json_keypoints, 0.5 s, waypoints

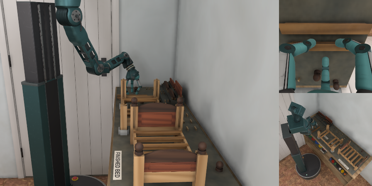R 285 404 51, 0 0 -100, -99 13 0, 51, tips 0 -34 153, 30 17 152, -29 17 153. Base. Camera 863 -1206 580, -30 91 -30, 95 32 2
{"arm": {"points": [285.5, 403.9, 170.6, 320.8, 399.2, 50.6, 250.0, 408.8, 50.6], "thumb": [0.0, -33.9, 152.9], "index": [29.6, 17.1, 152.3], "middle": [-29.3, 16.9, 152.6]}, "base": [0.0, 0.0, 0.000]}

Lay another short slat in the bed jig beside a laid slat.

{"arm": {"points": [286.5, 404.3, 150.2, 314.8, 400.3, 30.2, 258.0, 408.5, 30.2], "thumb": [0.0, -25.0, 152.9], "index": [24.1, 14.2, 152.3], "middle": [-22.3, 12.7, 152.7]}, "base": [-0.1, 0.0, 0.000]}
